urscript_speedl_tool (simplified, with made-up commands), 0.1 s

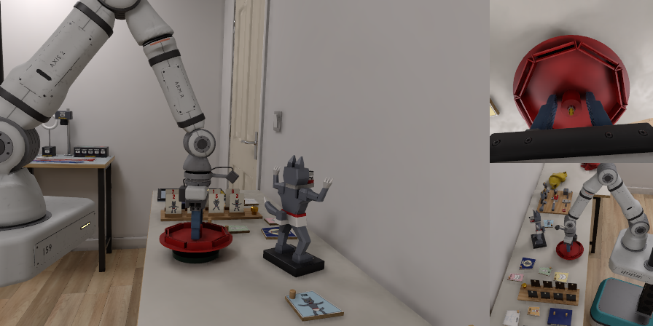R -109 289 838, 0 100 0, 3 0 -100, 44. Camera 351, 1 13 99, 100 -5 0

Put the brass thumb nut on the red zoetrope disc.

speedl(in_tool([0.001, 0.000, -0.113, 0.00, 0.00, 0.00]), a=5)
rq_move(153)
